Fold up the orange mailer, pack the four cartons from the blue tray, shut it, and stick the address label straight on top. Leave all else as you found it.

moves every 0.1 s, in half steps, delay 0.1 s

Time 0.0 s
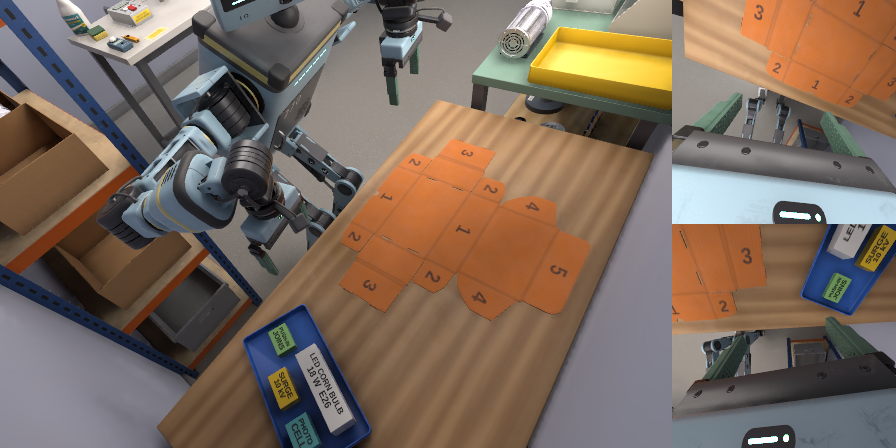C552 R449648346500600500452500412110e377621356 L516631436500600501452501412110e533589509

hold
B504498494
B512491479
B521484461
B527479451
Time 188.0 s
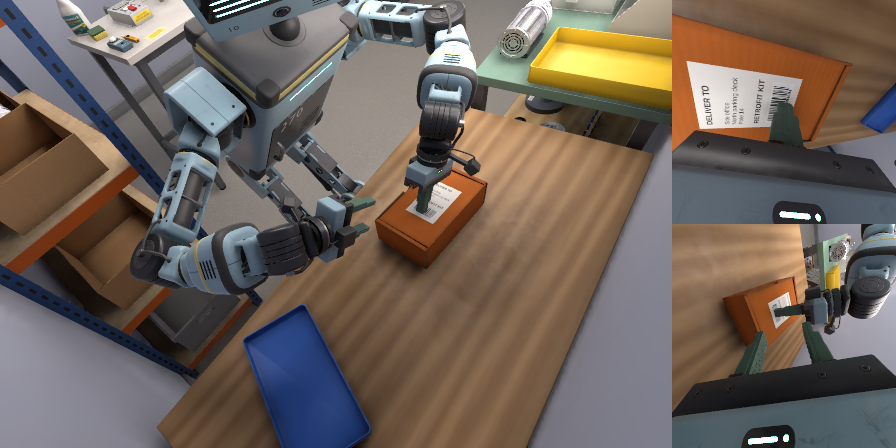C552 R489647361560550562535413536050e384642343 L516676381479595477434469432000e544618468

L538442544504500494540
L552424560505500490540
R501498502e500502500 L552432571509500484540e524442553
Re499500498 L556442578511498477537e521436554
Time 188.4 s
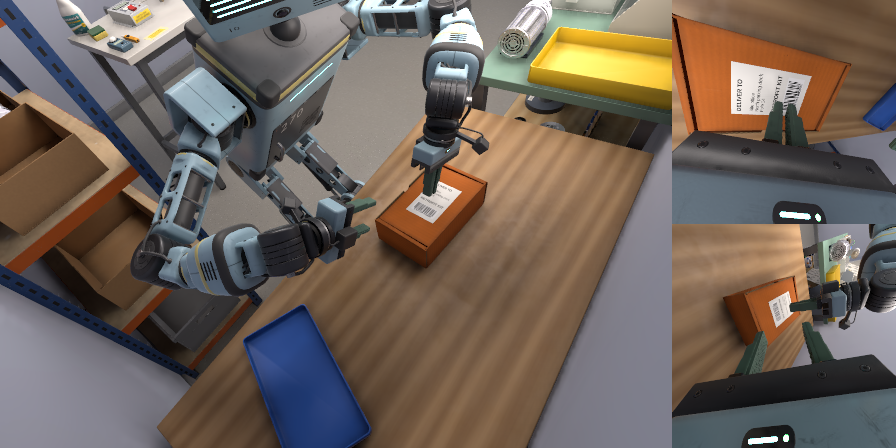C552 R490647360560550562535413536050e384642343 L524664391485597480432475431021e550609478

L557448580512498475500
L556454576513498476500
L548460566512498481500
L533472546510500486500
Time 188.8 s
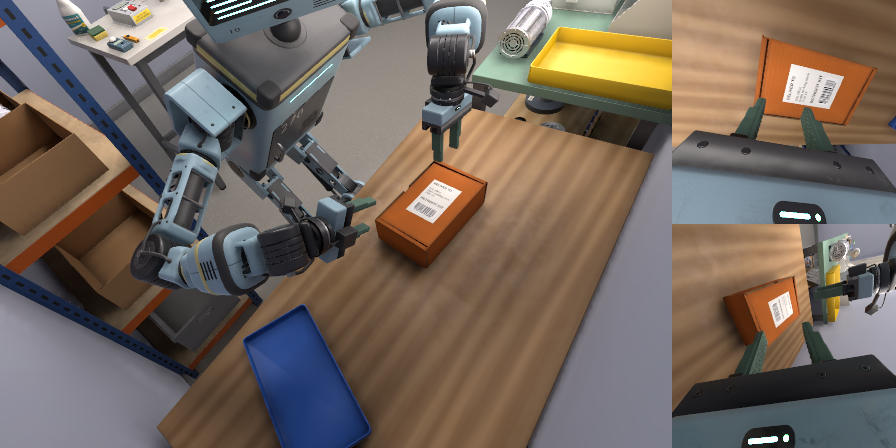C552 R490647361560550562535413536050e384642342 L536653407502599488430493429050e553599490

L517484526506500492500
L508494510
hold
hold
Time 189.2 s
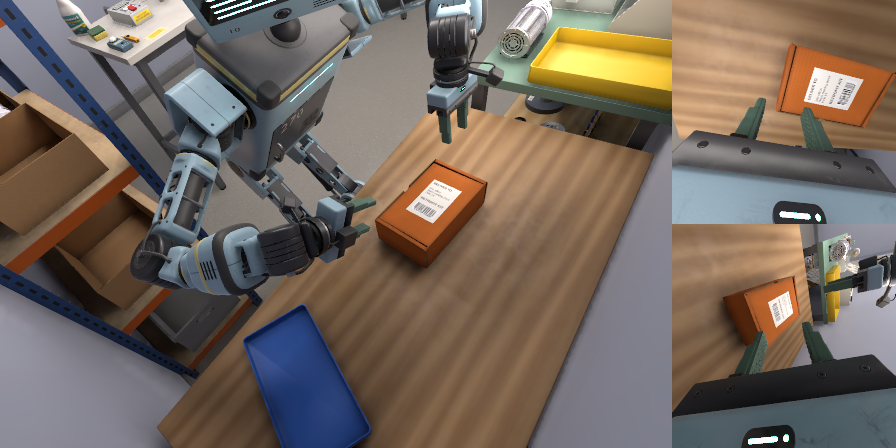C552 R490647360560550562535413536050e384642342 L540650412508599491430499428050e553597492

hold
hold
hold
hold
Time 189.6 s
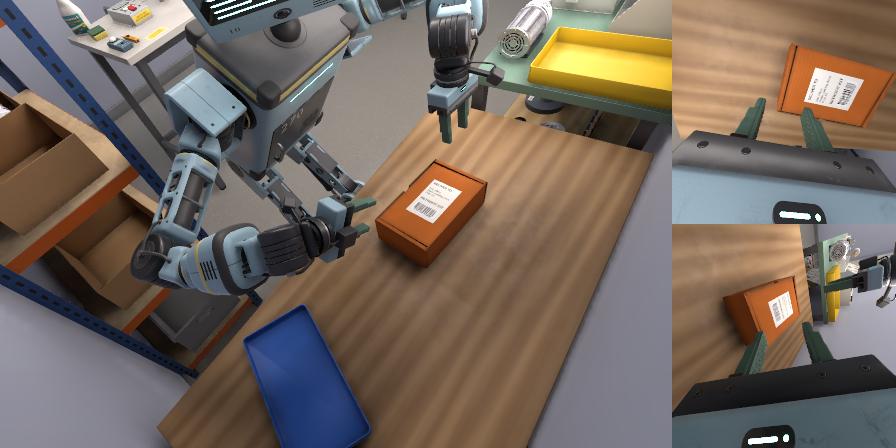C552 R490647360560550562535413536050e384642342 L540650412508599492430499428050e553597492

hold
hold
hold
hold
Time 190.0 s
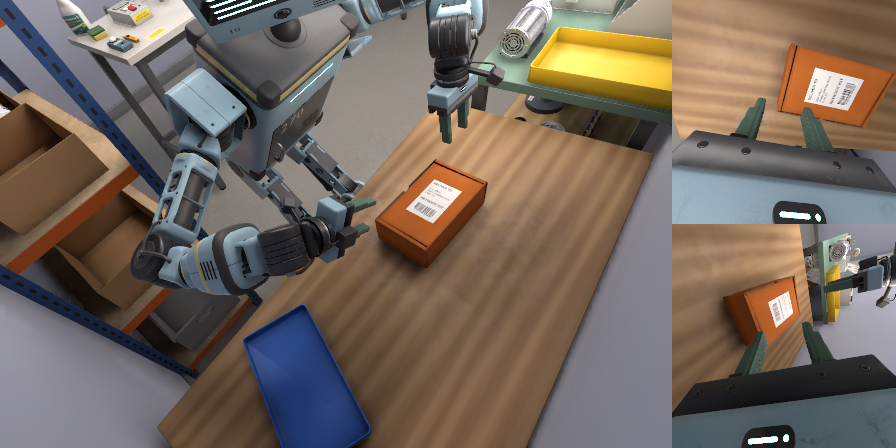C552 R490647360560550562535413536050e384642342 L540650412507599492430499428050e553597492

done
